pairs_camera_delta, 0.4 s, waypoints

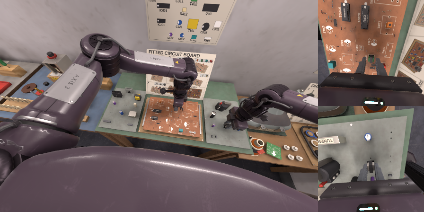R 401 112 621, 1 52 86, -15 85 -51, 20. L 105 3 654, 0 52 86, 15 -85 51, 28. Base. Camera 631, 0 -52 -85

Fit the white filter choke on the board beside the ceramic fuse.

R: position x=-108 y=-28 z=-30 rotation rx=-0.1 ry=+0.1 rz=+0.0 grip=-10 | L: position x=-160 y=+9 z=-14 rotation rx=-0.1 ry=+0.0 rz=+0.0 grip=+22 | base forward=+0 left=+0 turn_left=+0.0
